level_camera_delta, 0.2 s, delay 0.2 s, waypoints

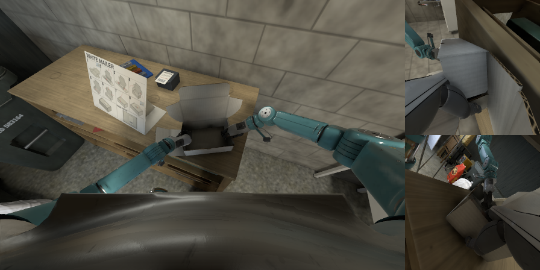R 142 619 349, -15 98 13, -99 -14 -9, 8, tips 16 42 121, 20 65 124, 4 66 124. L -98 606 365, -9 56 82, -99 0 -12, 0, tips 14 -36 125, 23 -47 124, 5 -49 122. Base. Head 0 60. Camera 640, 0 86 51, 100 0 0

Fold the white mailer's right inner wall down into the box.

R498500501500500499492t502519492i500487497m500492498 L498505500500500500500t510469486i496513494m500512492 B500500500
